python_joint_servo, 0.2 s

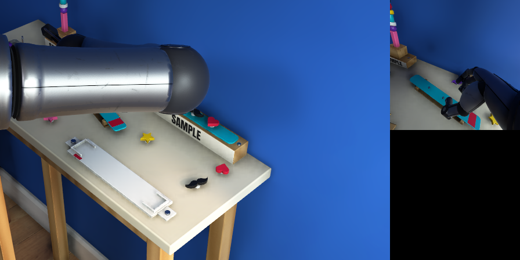R joints 79 27 68 107 22 56 -50, 481 77 859, 7 47 -88, 98 -17 -2, 25, tips 13 13 90, 13 65 91, 5 37 63, -9 34 55. Torso joints 818. Base. Camera -167 -721 1612, 58 49 -65, 68 -73 6
arm.servo_j([1.371, 0.479, 1.191, 1.872, 0.381, 0.972, -0.873])
arm.gripper.move(0.025)
arm.move_thumb(0.013, 0.013, 0.090)
arm.move_index(0.013, 0.065, 0.091)
arm.move_middle(0.005, 0.037, 0.063)
arm.move_ring(-0.009, 0.034, 0.055)
torso.move(0.818)
base.move(0.000, 0.000, 0.000)

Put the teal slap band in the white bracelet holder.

arm.servo_j([1.308, 0.399, 1.190, 1.797, 0.320, 1.043, -0.794])
